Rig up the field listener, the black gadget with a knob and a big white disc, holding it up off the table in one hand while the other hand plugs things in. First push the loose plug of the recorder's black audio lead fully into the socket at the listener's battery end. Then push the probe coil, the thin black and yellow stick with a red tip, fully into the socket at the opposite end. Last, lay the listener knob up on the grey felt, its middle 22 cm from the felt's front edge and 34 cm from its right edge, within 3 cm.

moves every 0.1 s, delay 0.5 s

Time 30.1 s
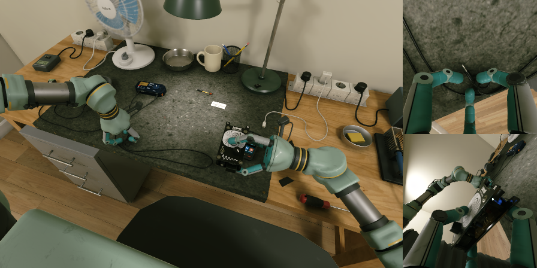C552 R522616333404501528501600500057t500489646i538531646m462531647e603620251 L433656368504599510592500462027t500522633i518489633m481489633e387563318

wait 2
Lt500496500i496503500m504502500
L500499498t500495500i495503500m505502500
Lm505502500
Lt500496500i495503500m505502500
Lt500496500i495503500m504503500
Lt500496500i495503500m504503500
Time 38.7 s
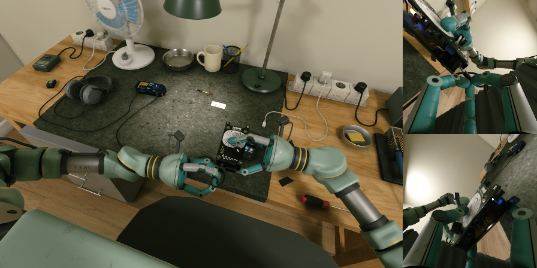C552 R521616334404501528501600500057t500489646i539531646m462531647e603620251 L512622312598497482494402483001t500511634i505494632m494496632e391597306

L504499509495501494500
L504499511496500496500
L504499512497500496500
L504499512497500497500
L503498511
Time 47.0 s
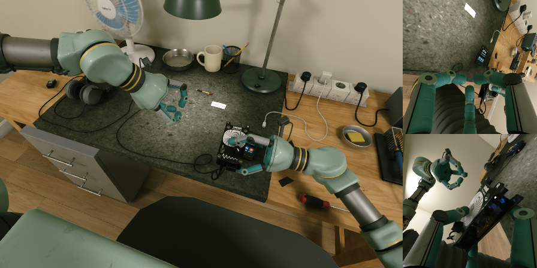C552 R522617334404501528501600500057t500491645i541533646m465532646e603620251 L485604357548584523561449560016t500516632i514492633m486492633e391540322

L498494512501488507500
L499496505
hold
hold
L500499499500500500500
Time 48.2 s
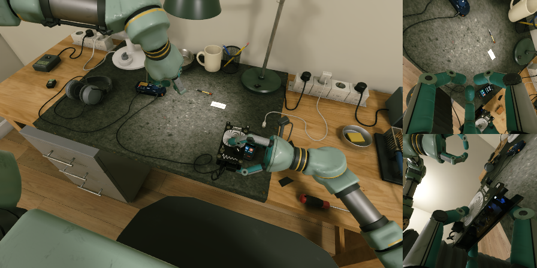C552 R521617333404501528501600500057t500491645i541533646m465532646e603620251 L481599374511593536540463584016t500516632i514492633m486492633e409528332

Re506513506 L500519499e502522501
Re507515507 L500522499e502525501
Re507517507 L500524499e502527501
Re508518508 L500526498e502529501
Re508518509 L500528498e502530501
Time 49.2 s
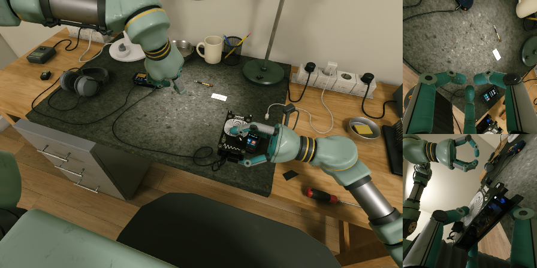C552 R522604331404501528501600500057t500491645i541533646m465532646e608616252 L481601371511593536539463584016t500516632i514492633m486492633e410528330

Re506516510 L501525499e502528501
Re505514509 L501523499e502526501
R500499499e504512508 L501520498e502523501
Re503510507 L500517498e502520501
Re503508506 L500513498e502516501
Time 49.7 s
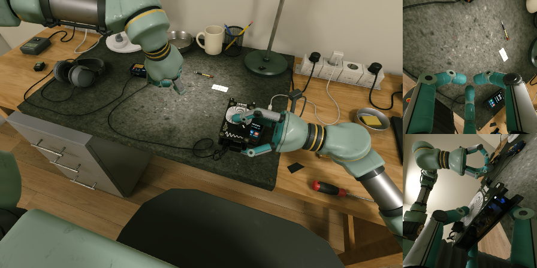C552 R522593333404501528501600500057t500491645i541533646m465532646e610612256 L481601373511593536540463584016t500516632i514492633m486492633e410528331

L500510499e502512501
L500506499
hold
hold
hold
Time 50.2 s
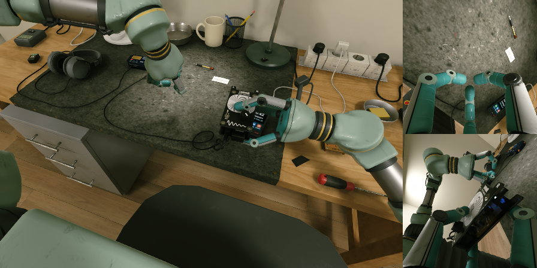C552 R521584333404501528501600500057t500491645i541533646m465532646e611608259 L481600373511593536540463584016t500516632i514492633m486492633e409528331

L504502508
L509505520
L517510538
L523514552
L527516561
L529518566
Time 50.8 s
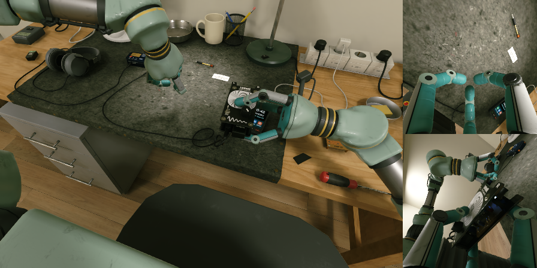C552 R520584335404501528501600500057t500491645i541533646m465532646e610609262 L479602375511593536540463584016t500516632i514492633m486492633e407530334

L529518567
L529518567
L529517565
L528516563
L525514555
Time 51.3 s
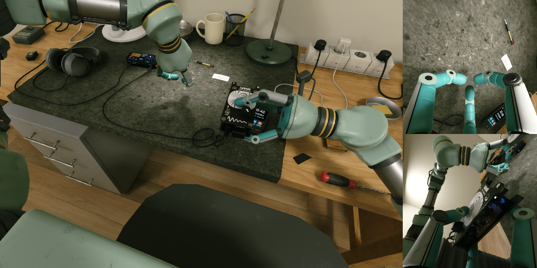C552 R520585335404501528501600500057t500491645i541533646m465532646e610609262 L486607391511593535540463584016t500516632i514492633m486492633e420535340

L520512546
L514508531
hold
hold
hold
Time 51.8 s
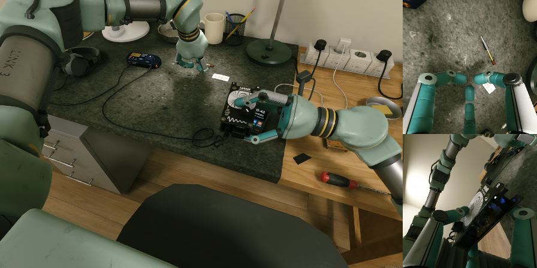C552 R520584335404501528501600500057t500491645i541533646m465532646e610609262 L498614418511593535540464584016t500516632i514492633m486492633e444545346

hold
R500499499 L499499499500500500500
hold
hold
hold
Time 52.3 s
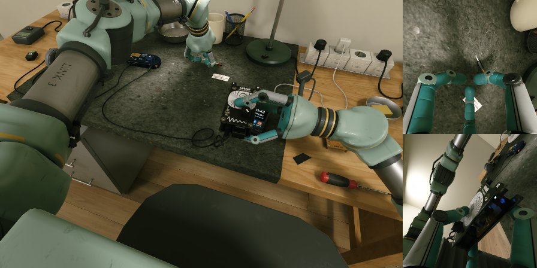C552 R519579331404500528501600500057t500491645i541533646m465532646e610603258 L501611423511593536540463584016t500516632i514492633m486492633e455545343

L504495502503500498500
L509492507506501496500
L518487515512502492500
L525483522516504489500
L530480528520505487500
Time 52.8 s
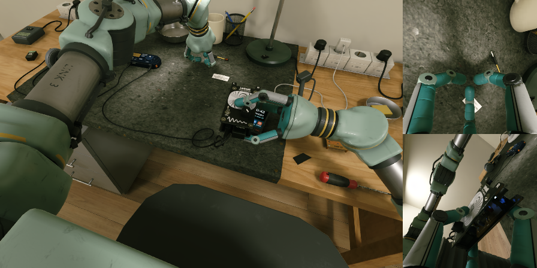C552 R520585335404500528501600500057t500491645i541533646m465532646e610609262 L501617426511593536540463584016t500516632i514492633m486492633e456551347

L531480529521505487500
L528482526519504488500
L522485520515503490500
L514489512
hold
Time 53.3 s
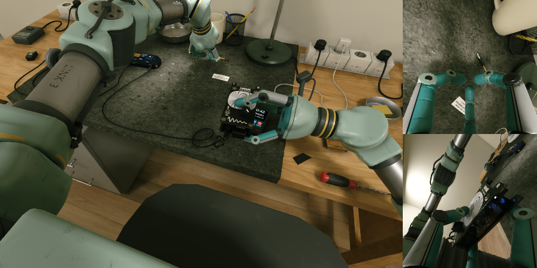C552 R520585335404501528501600500057t500491645i541533646m465532646e610609262 L508612433521586547538448577016t500516632i514492633m486492633e456552347

hold
hold
L499498498501500500500
hold
hold
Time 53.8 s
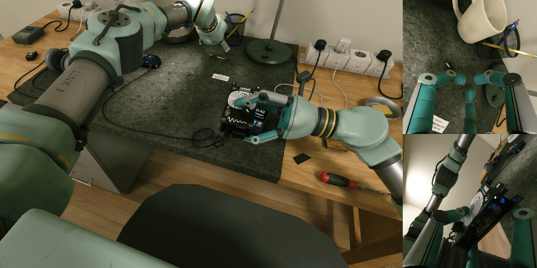C552 R520579331404501528501600500057t500491645i541533646m465532646e610603258 L517602438532573560534432564016t500516632i514492633m486492633e459550343

Li495503501m505503501
Li510495505m490495505
Li510494505
Li510494505m490494505
Li510494504m490494504
Li511494503m489494503
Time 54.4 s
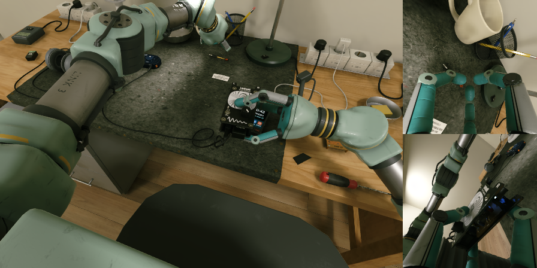C552 R520585335404500528501600500057t500491645i541533646m465532646e610609261 L517607442532572561534431564016t500516632i514492633m486492633e459556346

Li511494503m489494503
Li511494502m489494502
Li511493502m489493502
Li511493501m489493501
Li512493501m488493501
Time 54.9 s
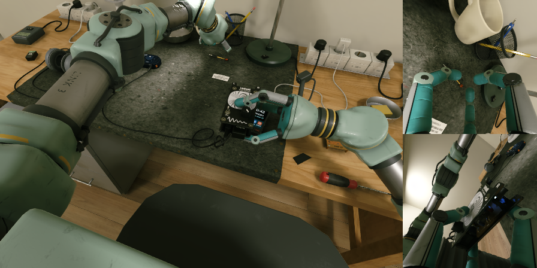C552 R520585335404500528501600500057t500491645i541533646m465532646e610609261 L517607442532572561534431564033t500516632i525485640m475485640e459556346

Li512493500m488493500
Li512493499m488493499
Li512493499m488493499
Li512493498m488493498
Li512493497m488493497
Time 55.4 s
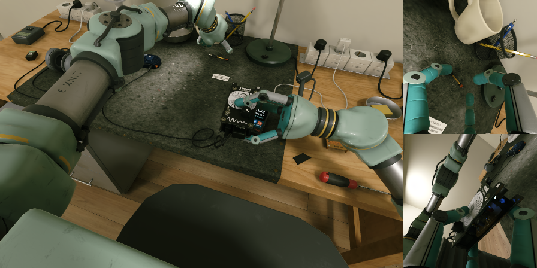C552 R520585335404500528501600500057t500491645i541533646m465532646e610609261 L517607442532572561534431564059t500516633i542476643m458476643e459556346

L499498496i512493497m488493497
Li510494497m490495497
L498498496i508496498m493496498
Li506497499m494497499
Li505497499
